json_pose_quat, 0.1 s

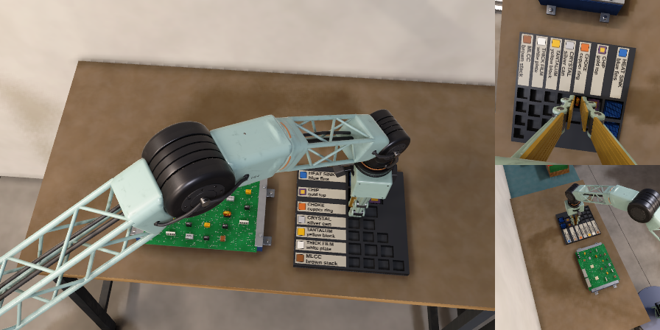R 562 -867 901, 0 0 -100, 100 -1 0, 16. Base. Camera -82 -637 2223, 49 4 -87, 7 -100 -1
{"arm": {"position": [0.562, -0.867, 0.901], "rotation": [0.002, -0.711, -0.703, 0.001], "gripper": 0.016}, "base": [0.000, 0.000, 0.000]}

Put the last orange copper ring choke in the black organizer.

{"arm": {"position": [0.562, -0.867, 0.907], "rotation": [0.001, -0.711, -0.703, 0.001]}}
